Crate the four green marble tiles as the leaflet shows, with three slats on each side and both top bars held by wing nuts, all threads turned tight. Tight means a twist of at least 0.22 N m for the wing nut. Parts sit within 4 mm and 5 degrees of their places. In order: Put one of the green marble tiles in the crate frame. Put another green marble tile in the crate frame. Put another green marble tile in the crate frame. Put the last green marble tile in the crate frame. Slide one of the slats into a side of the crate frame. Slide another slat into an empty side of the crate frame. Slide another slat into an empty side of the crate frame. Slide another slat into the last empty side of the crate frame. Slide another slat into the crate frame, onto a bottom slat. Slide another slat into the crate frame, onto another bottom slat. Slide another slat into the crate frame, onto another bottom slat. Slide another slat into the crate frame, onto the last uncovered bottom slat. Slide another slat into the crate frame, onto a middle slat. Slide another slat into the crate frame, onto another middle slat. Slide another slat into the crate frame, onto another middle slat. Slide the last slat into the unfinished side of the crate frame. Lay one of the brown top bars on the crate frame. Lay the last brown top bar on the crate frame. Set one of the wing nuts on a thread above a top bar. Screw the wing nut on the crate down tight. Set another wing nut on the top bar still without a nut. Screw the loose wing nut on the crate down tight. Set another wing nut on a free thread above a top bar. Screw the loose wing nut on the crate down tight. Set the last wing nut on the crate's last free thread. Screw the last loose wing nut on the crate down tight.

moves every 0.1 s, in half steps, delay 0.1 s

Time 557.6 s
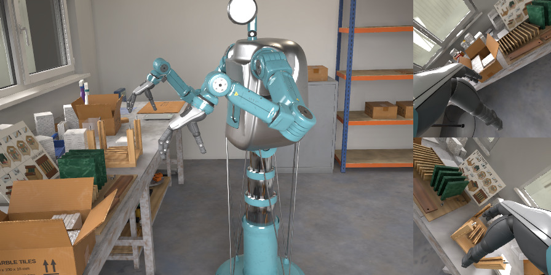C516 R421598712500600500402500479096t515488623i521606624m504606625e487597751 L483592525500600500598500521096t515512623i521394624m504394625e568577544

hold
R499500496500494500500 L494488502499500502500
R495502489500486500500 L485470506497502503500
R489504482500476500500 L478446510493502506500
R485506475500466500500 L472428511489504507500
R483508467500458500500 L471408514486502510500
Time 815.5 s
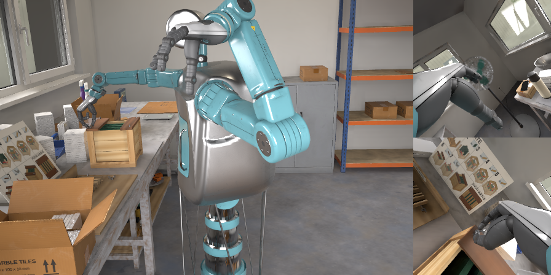C516 R357614710513599503403514480003t515534622i516560623m506544567e442559700 L489525432468586459541551575096t515512623i521394624m504394625e541561451

Rt500501501i500500501m500500497
Rt501498501i500503501m500501498
Rt501499501i500502501m500501500
R498502501499518498500t501501500i500500501m500500501
R500502500501554498500t501503500i500498500
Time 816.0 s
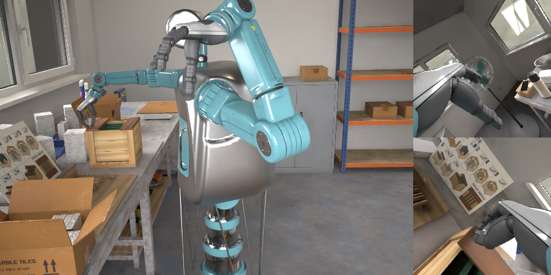C516 R356614710514599502402514484005t515533623i516562624m506544565e442559700 L489525432468586459541551575096t515512623i521394624m504394625e541561451

R501500502502586499500t501505499i500496499
R501500502501600502500t501507498i500494498m500501499
R501500502499602502500t502507498i501493498m500501498
R501500502501604502500t502506499i501495499
R501500502500604500500t502506499i500494499
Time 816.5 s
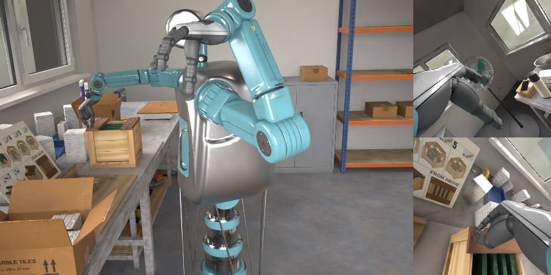C516 R357614710511599491423514562003t513535623i517560624m506545563e444558701 L489525432468586459541551575096t515512623i521394624m504394625e541561451

R501498502500604500500t503507498i500494498e450494467
R502500501500606500500t504508498
R502500501502606499500t504505499i500495499
R502500499500594500500i500496499
R502500499500570500500
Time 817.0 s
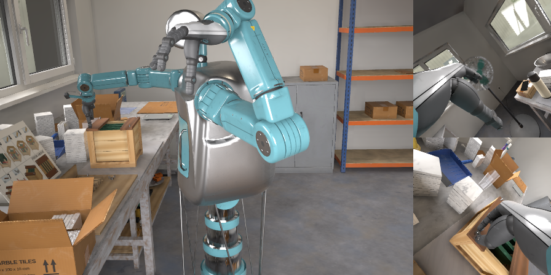C516 R356614710500599486501514599003t508534623i516559625m506545563e430558690 L489525432468586459541551575096t515512623i521394624m504394625e541561450

R504500499500544500500t508504500i500497500
R504500499502522499500t508502500i499499500m500500501
Rt509501500m500499503
R501500498499502498500i499500500m500499504
Rt509501501m500499504
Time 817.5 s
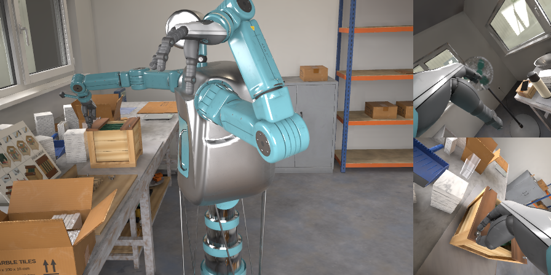C516 R356614710497599487521513597004t507533623i517559625m506544566e426558686 L489525432468586459541551575096t515512623i521394624m504394625e541561450

Rt509500501i499501500m500500504
R501500498500496500500m500500502
R500500500498462501500i499501500m500500502
R500500500498422499500t508498501i498503500m500500502e553490552
R499484498500428500500t507496501i498504501m500500502
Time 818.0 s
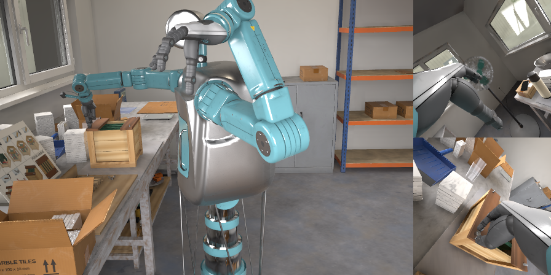C516 R357614710501599486494514599005t510533624i516560625m507544570e431558692 L489526432468586459541551575096t515512623i521394624m504394625e541561450

R500466494500464500500t505500501i499501501m500500504
R500460484500480500500t502505499i500497499
R502466475502472499500t501510498i501492498m500500499
R504480460504460501500t500501500i500499500m500500501
R505496447505452503500t500497501
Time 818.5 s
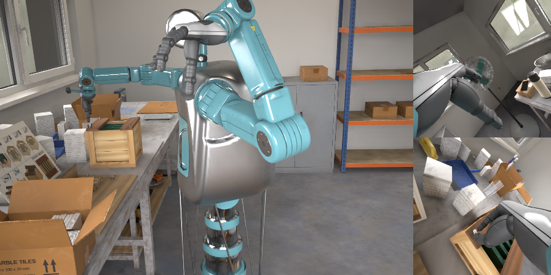C516 R357606705505599489463512592000t515537623i516558625m507544573e437555697 L489526432468586459541551575096t515512623i521394624m504394625e541561451

R505512441503448503500
R506524443502446501500
R506534445502444501500
R505540449503444503500
R504544453501444504500
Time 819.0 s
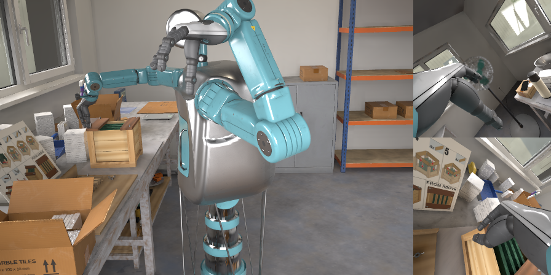C516 R358613690506600496423507564004t515533624i516560625m507543574e444557701 L489526432468586459541551575096t515512623i521394624m504394625e541561451

R505546455501444504500
R505548455502444506500
R505548457502444506500
R506548459501446504500
R505550457499446504500
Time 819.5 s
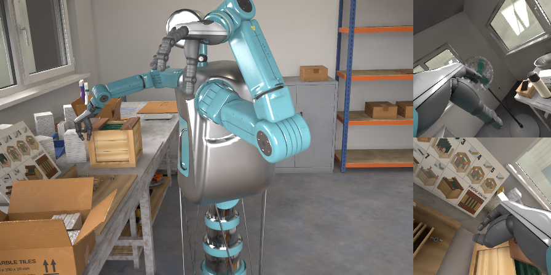C516 R360625679503600500402503518004t515533624i516560625m507543574e448560703 L489525432468586459541551575096t515512623i521394624m504394625e541561451

R504566453499458504500
R505586449499474504500e476514486
R504594460499488502500e470520481
R502588477
R502576493
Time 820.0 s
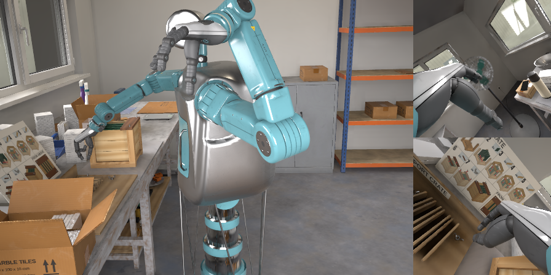C516 R361646669501600500400501496004t515533624i516560625m507543574e443565700 L489526432468586460541551575096t515512623i521394624m504394625e541561450

R501558498
R500534500
R500514500
hold
hold
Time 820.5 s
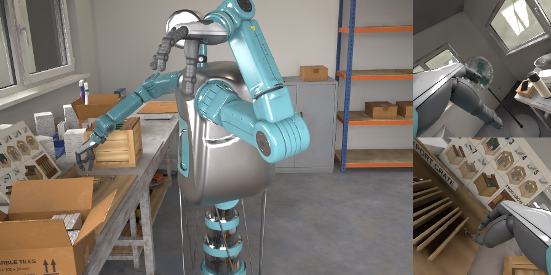C516 R361654668500600500400500496004t515533624i516560625m507543574e440568698 L489525432468586459541551575096t515512623i521394624m504394625e541561450

R501516502501502502500
R501532502
R502534501500502500500
R502526499
R500518500
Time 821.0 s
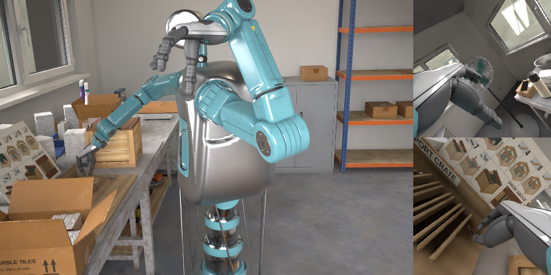C516 R361660669500600500400500498004t515533624i516560625m507543574e439571697 L489526432468586459541551575096t515512623i521394624m504394625e541561450

R500510500t500504500i500497500
Rt500506500i500495500
Ri501495500
Rt500505500i501495500
Rt500505500i501495500
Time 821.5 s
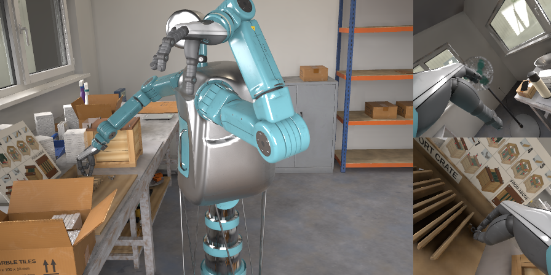C516 R361661669500600500400500498000t515539625i516555626m507543574e439572696 L489525432468586459541551575096t515512623i521394624m504394625e541561450

Rt500501499i500498499
Rt501505498i501494498m500500498
Rt501508497i501492497m500500497
R500498500i501493497m500500497
R500486500t501508497i501492497m500500497
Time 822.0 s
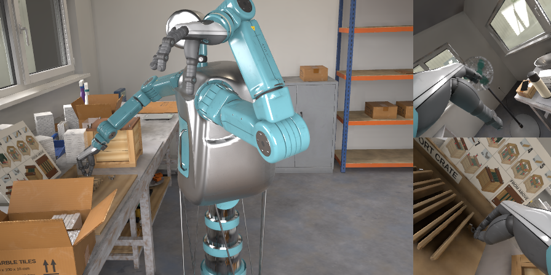C516 R361661669500600500400500498000t515540624i516553625m507544572e439572696 L489525432468586459541551575096t515512623i521394624m504394625e541561450

R500468500m500500497
R500446500m500500497
R501430502502498499500m500500497
R506416507500480500500
R514408513501462502500t501508498m500500497
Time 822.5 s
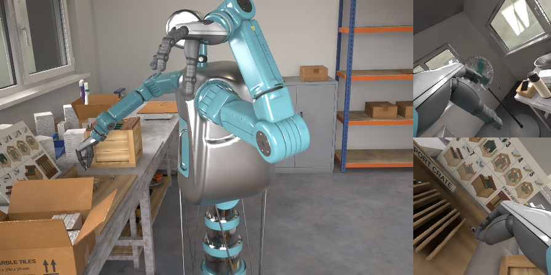C516 R361647669500600500400500493000t515540624i516554625m507544567e444565701 L489526432468586459541551575096t515512623i521394624m504394625e541561450

R524408527499452502500
R534414537498448501500m500500497
R546420548498444501500
R551426555498442501500
R557430560498442501500m500501499
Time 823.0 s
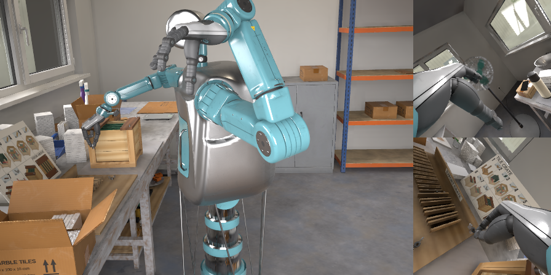C516 R371625679498600499414498449000t515540624i516554625m507544564e459559708 L489526432468586459541551575096t515512623i521394624m504394625e541561450

R557432562498442501500
R560434565498444501500
R563440566498444501500
R566452570498444501500
R566466572498446499500
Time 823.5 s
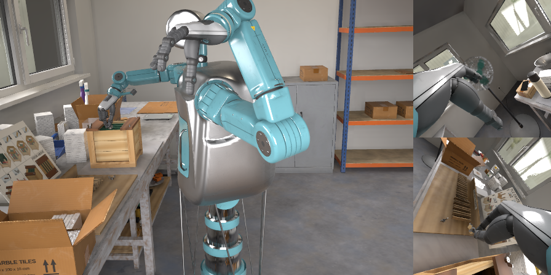C516 R387608696497600496450495414000t515540624i516554625m507545563e467556711 L489526432468586459541551575096t515512623i521394624m504394625e541561450

R561480567498452499500
R554494558499460498500
R545506546499474496500
R534512537501488496500
R520510522
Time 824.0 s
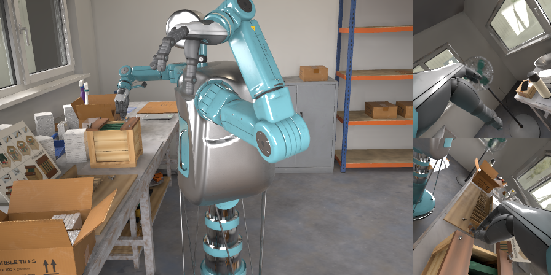C516 R400607709499600493477493403000t515540624i516554625m507545563e467556711 L489525432468586459541551575096t515512623i521394624m504394625e541561450

R509506510
hold
hold
hold
R502506499499500502500
R502512501497500505500
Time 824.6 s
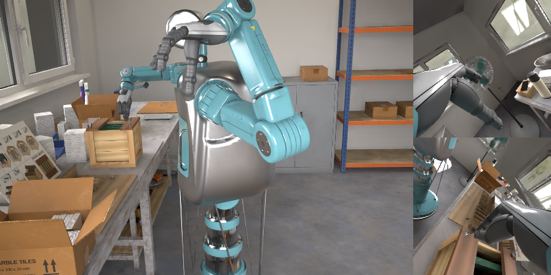C516 R401607710499600494477494403000t515540624i516554625m507545563e467556711 L489525432468586459541551575096t515512623i521394624m504394625e541561450

R502514501497500505500
R501512502
R500508500
R500506500
R500506500
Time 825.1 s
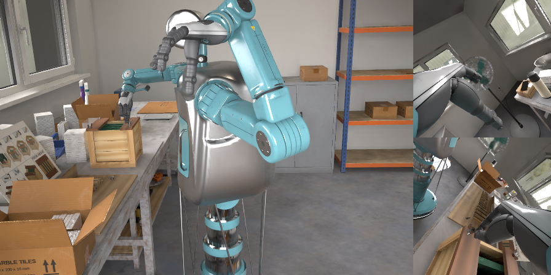C516 R401610710497600493477492403000t515540624i516554625m507545563e468556711 L489525432468586459541551575096t515512623i521394624m504394625e541561450

R500508500
R500508500
R500508500
hold
hold
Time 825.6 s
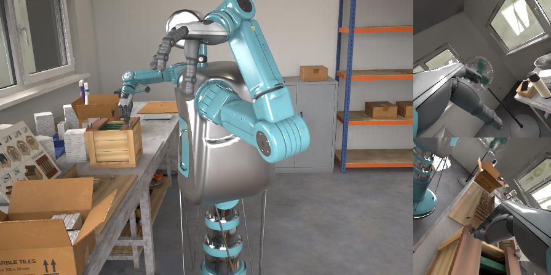C516 R401612710497600492477492403000t515540624i516554625m507545563e468557711 L489525432468586459541551575096t515512623i521394624m504394625e541561450

hold
Rt501504499i501496499
Rt500499500i500499500
Ri500501500
Rt500498500i500501500
Rt500498500i500502500
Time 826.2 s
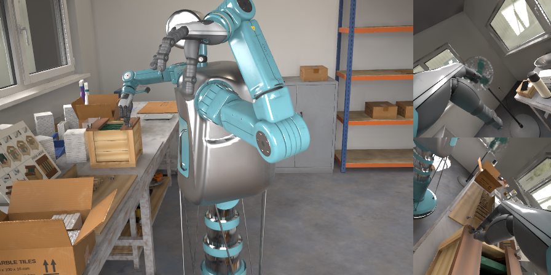C516 R401612710497600493477492403000t515538625i516555626m507545563e468557711 L489525432468586459541551575096t515512623i521394624m504394625e541561450

Rt500497500i499503500
Rt500492500i499508500m500498503
Rt500487500i499513500m500497504
Rt500484500i499516500m500499507
Rt500487500i499513500
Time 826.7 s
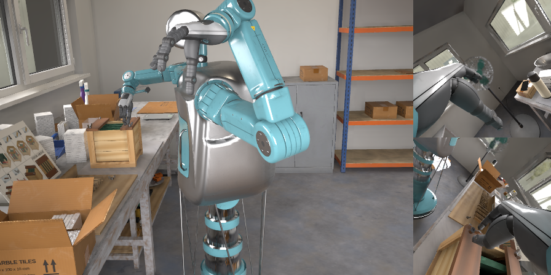C516 R401612711497600493477492403015t515525625i515569626m507542568e468557711 L489525432468586459541551575096t515512623i521394624m504394625e541561450

Rm500500503
Ri500503500m499501504
hold
hold
hold
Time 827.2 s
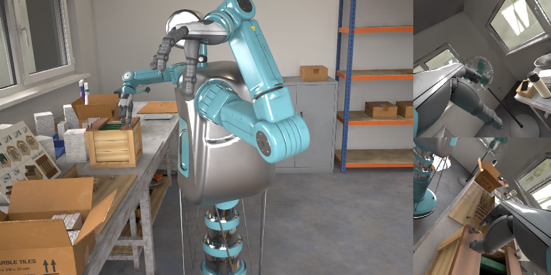C516 R401612710497600493477492403028t515518625i515576626m506543574e468557711 L489525432468586459541551575096t515512623i521394624m504394625e541561450

Rm500500501
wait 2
R505500497502518499500
R514500492503546497500
R523500492505568497500
R527500493505574497500
R528500497505576495500
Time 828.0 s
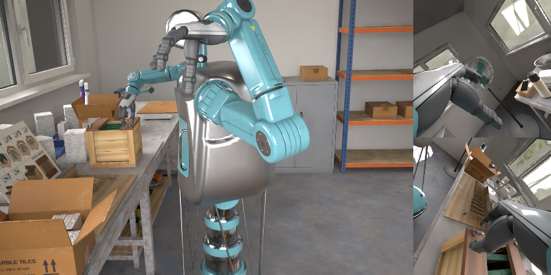C516 R404613709497600497445496416028t515517625i515576626m506543574e485553713 L489525432468586459541551575096t515512623i521394624m504394625e541561450

R528500503503576495500
R524500506501560498500
R513498503499530498500
R502500501
R498502501500500500500
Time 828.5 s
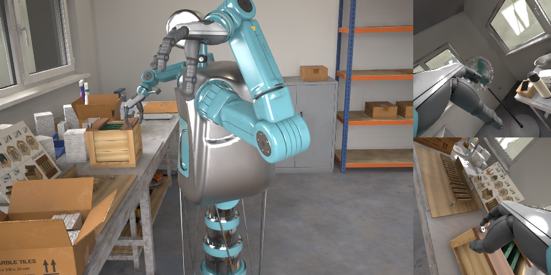C516 R410612710500600500413500451028t515517625i515576626m506543574e497548711 L489526432468586459541551575096t515512623i521394624m504394625e541561450

hold
hold
hold
hold
R489500507
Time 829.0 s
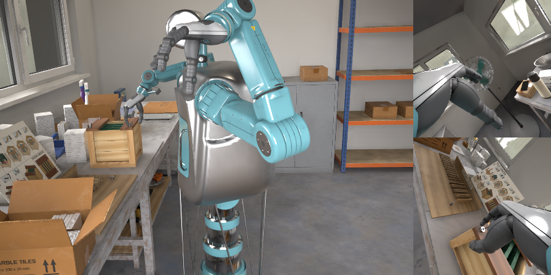C516 R410613710500600500413500450028t515517625i515576626m506543574e497548711 L489526432468586459541551575096t515512623i521394624m504394625e541561450

R481502515
R483502523
R493502529
R506500530
R513500528i500499499
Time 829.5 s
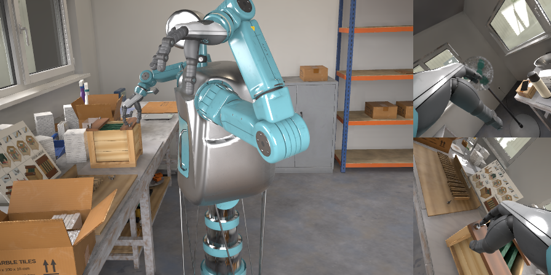C516 R407613715500600500413500450028t515517625i515578626m506543574e493549712 L489526432468586460541551575096t515512623i521394624m504394625e541561450

R522500521i500497499
R528500513
R531500500i500495499
R531500492
R524500481i501494500
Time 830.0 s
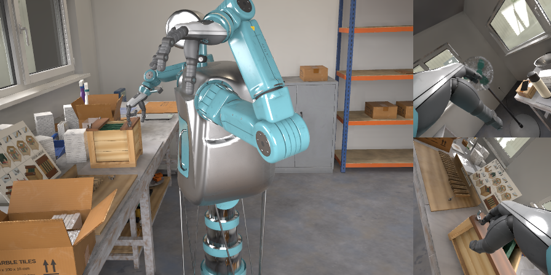C516 R413613718499600500413500451029t515517625i514578625m506543574e499549711 L489525432468586459541551575096t515512623i521394624m504394625e541561450

R516500473499500498500
R505500470
R496502468
R485502473
R476502479500500500500i500502500
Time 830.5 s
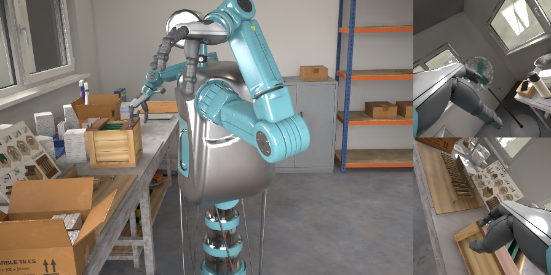C516 R415613712500600500413500451025t515517625i515572625m506543574e501547710 L489525432468586459541551575096t515512623i521394624m504394625e541561450

R470502489i500504500
R469502500i500506501
R470500512i500507501
R476500521i499507501
R485500529i498506500
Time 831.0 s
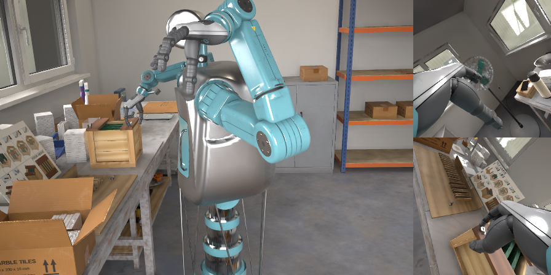C516 R408613711501600500413500451027t515518625i517574626m506543574e495548711 L489526432468586460541551575096t515512623i521394624m504394625e541561450

R496500532
R508500531
R517500527i499499500
R523500519i499497500
R529500509i500495500
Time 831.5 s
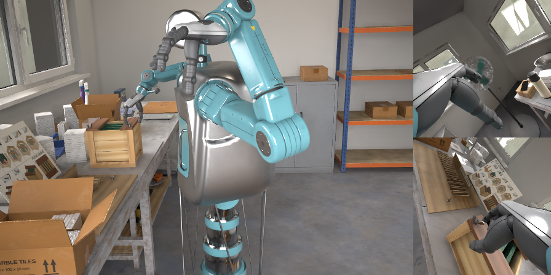C516 R409613718500600500413500451031t515517625i514583626m506543574e495549711 L489526432468586459541551575096t515512623i521394624m504394625e541561450

R530500496i500493500
R528500487i501492500
R519500477i501492499
R511502470i502493499
R500502469i502495499
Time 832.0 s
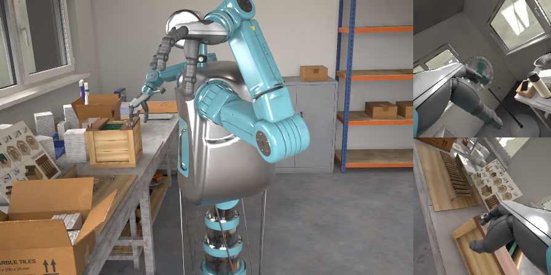C516 R415613715500600500412500452027t515517625i514576625m506543574e501547710 L489525432468586459541551575096t515512623i521394624m504394625e541561450

R490502470
R479500474
R473502482i500503501
R469502493i500505501
R470502504i500506502
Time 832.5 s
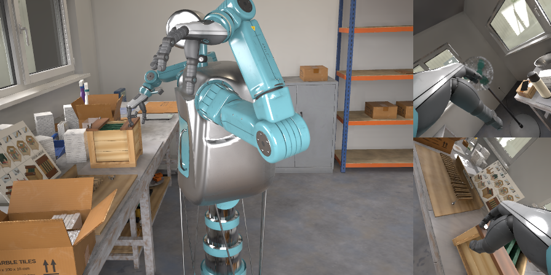C516 R412613710500600500413500451024t515517625i516570624m506543574e498547711 L489525432468586459541551575096t515512623i521394624m504394625e541561450

R474500513i499507501
R479500522i498508501
R487500520i498506500
hold
hold
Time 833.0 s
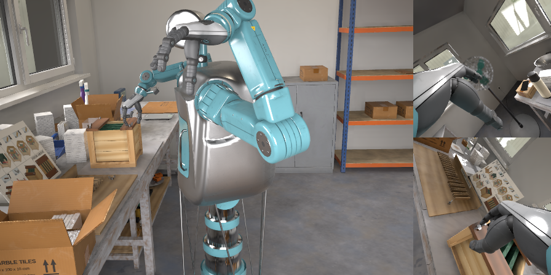C516 R407613713500600500413500451029t515518625i516579626m506543574e494548711 L489526432468586459541551575096t515512623i521394624m504394625e541561450

Ri499499500
Ri499498500
R500502508i499497500
R503502520
R509500527500502500500i499497500
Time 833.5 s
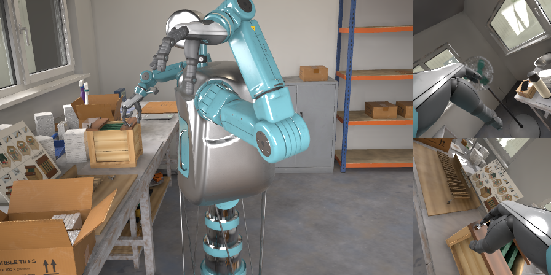C516 R407613714500600500413500451029t515517625i515579626m506543574e494549712 L489526432468586459541551575096t515512623i521394624m504394625e541561450

R517500525i499496499
R525500518i500495499
R531500507
R530500494i501494500
R527500483i501495500
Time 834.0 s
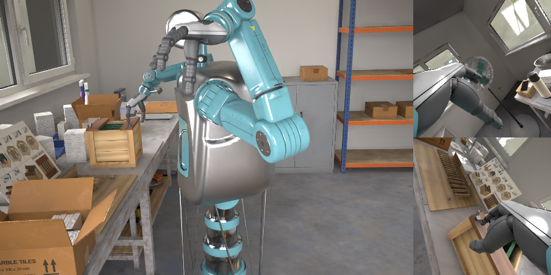C516 R412613718500600500412500452029t515517625i514578625m506543574e498548711 L489525432468586459541551575096t515512623i521394624m504394625e541561450

R519500477i501495500
R509502471
R498502469
R486502471i501500500
R477502477
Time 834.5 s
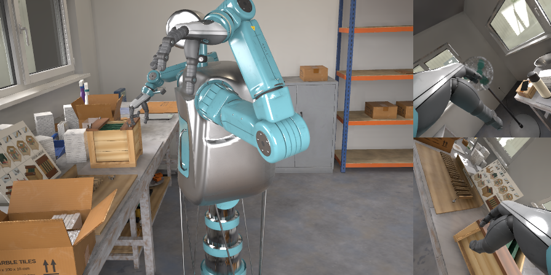C516 R415613712500600500412500452025t515517625i515572625m506543574e501546710 L489525432468586459541551575096t515512623i521394624m504394625e541561450

R470502487i501503500
R467500498i500505500
R470500510i500506501
R474500519i499507501
R483500529i499507501
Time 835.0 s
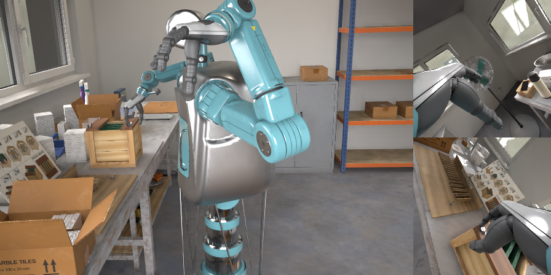C516 R409613711500600500413500451026t515518625i517573625m506543574e495548711 L489526432468586460541551575096t515512623i521394624m504394625e541561450

R495500534
R505502534
R517502527i498499499
R525500518i498497499
R529500507i499495499
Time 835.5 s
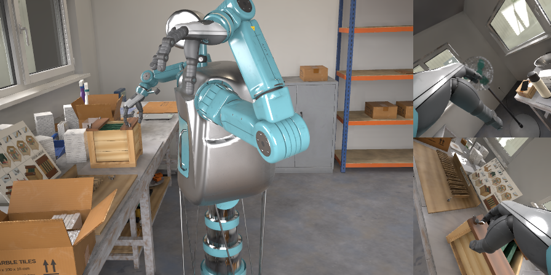C516 R409614717500600500413500451031t515518625i515583626m506543574e495549711 L489526432468586459541551575096t515512623i521394624m504394625e541561450

R530500496i500493500
R527500485i501492500
R521500478i501492500
R509500471i502493500
R498500468
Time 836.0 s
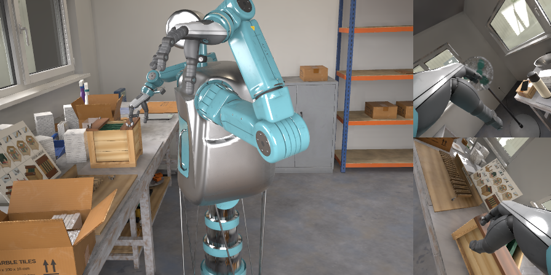C516 R415614715500600500412500452027t515517625i514576625m506543574e501547710 L489525432468586459541551575096t515512623i521394624m504394625e541561450

R486500471
R477502477
R471502485i500503500
R468502496i500505500
R470500510i500506501
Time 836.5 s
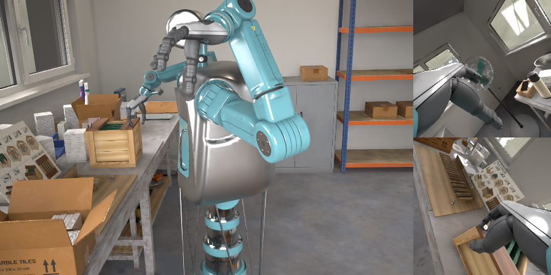C516 R411614710500600500412500452024t515517625i516570625m506543574e497547711 L489525432468586459541551575096t515512623i521394624m504394625e541561450

R476500521i499508501
R483502523t500506500i498498501
R489504515t500512500i498501500
R491502504503500497500t500513500i499500500
R491502498506502492500t501501499i500496499m500500499
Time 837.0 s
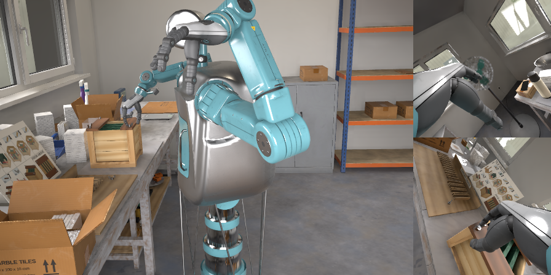C516 R407614712500600500413500451019t515525625i516574626m506543574e493548712 L489526432468586459541551575096t515512623i521394624m504394625e541561450

R488502493508502490500t501501498i501491498m500500497
R485500489507500488500t501503498i501489498
R487500489505500488500m500500497
R489500490504500491500t500505499i500493499m500500497
R494500491504500493500t500505499i500495499m500500497
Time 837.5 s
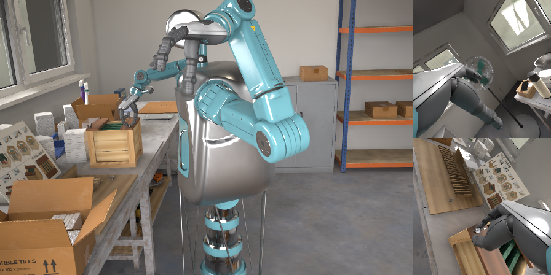C516 R404614711510599505413511452008t516531623i517564624m506543570e487547712 L489525432468586459541551575096t515512623i521394624m504394625e541561450

Ri500495499m500500497
Rt499497502i499503502m500500506
Rt499498502i499503502
Ri499501502
Rt500501500i500498500m500501501
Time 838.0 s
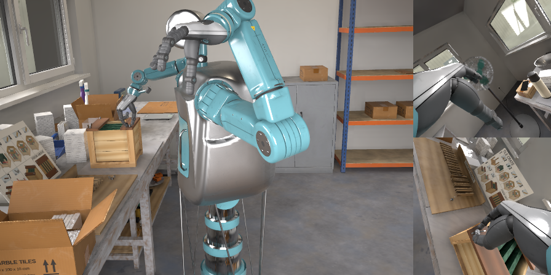C516 R404614710512599507413514452007t515532624i516564625m506543574e486546712 L489525432468586459541551575096t515512623i521394624m504394625e541561450

R498500501500506500500t500500501
R499500502500540500500i500499500
R501500502500574500500e523472494
R502498501501590502500
R501500502501588502500
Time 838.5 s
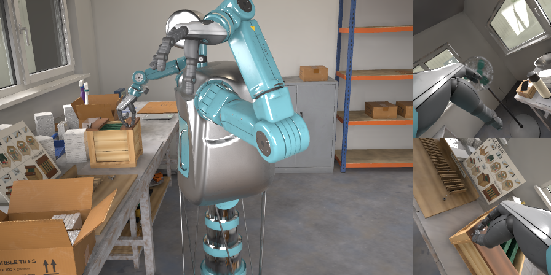C516 R404614710514599503402515484007t515531625i516562626m506544574e489541711 L489526432468586459541551575096t515512623i521394624m504394625e541561450

R499500502498588501500t501500499
R499500502498590501500e489490499
R501500504501592502500t502501499i499499499
R503500503501598502500t504502500
R503500503500602500500
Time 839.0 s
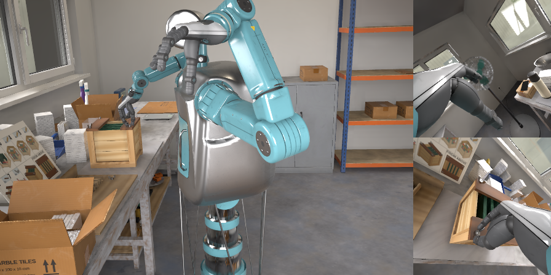C516 R404614710511599492420514559008t512530624i516562625m506544574e486538710 L489525432468586459541551575096t515512623i521394624m504394625e541561450

R501498502500604500500t505503500
R502498501500598500500t506503500i499498500
R502498501502576499500
R502500501502548499500t509504500
R502500499500524500500
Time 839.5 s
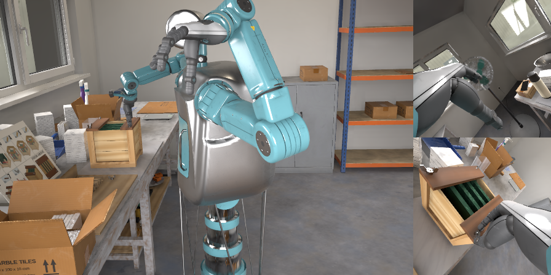C516 R404614710502599486485514598009t510530624i516562626m506544574e475545711 L489525432468586459541551575096t515512623i521394624m504394625e541561450

Rt512505499
Rt513505499
Rt513506499
Rt514506499
Rt515506499i498498500
